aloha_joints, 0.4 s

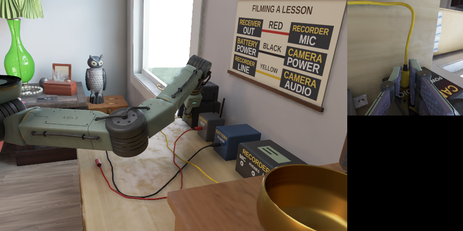R joints 48 91 -72 81 107 -83 46, 839 32 852, 16 49 -86, 14 85 51, 12. Torso joints 519. Base. Camera 245 -853 1241, 49 80 -35, 86 -51 5
[0.836, 1.583, -1.255, 1.412, 1.868, -1.453, 0.796, 0.10, 0.519, 0.000, 0.000, 0.000]

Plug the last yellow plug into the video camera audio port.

[0.839, 1.581, -1.254, 1.420, 1.865, -1.450, 0.801, 0.23, 0.519, 0.000, 0.000, 0.000]
